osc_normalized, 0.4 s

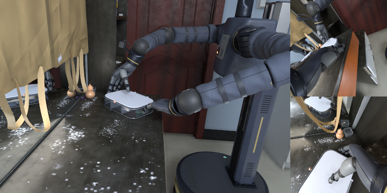R 598 193 298, -2 54 -84, 80 -50 -34, 96, tips 15 -12 123, 21 106 124, 4 106 125, -13 107 122, -28 104 102. L 404 371 247, 16 -29 -94, -47 82 -34, 17, tips 69 -87 86, 30 -116 117, 6 -123 124, -19 -115 119, -43 -98 103. Camera 454 1135 621, 2 -94 -34, -100 -5 6

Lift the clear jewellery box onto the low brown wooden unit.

[-0.066, 0.059, -0.010, 0.000, 0.000, 0.000, -1.00, 0.000, 0.000, 0.000, 0.000, 0.000, 0.000, 0.000, 0.000, 0.000, 0.000, 0.000, 0.000, 0.000, 0.000, 0.000, 0.068, -0.061, 0.003, 0.000, 0.000, 0.000, 0.64, 0.000, 0.000, 0.000, 0.000, 0.000, 0.000, 0.000, 0.000, 0.000, 0.000, 0.000, 0.000, 0.000, 0.000, 0.000]
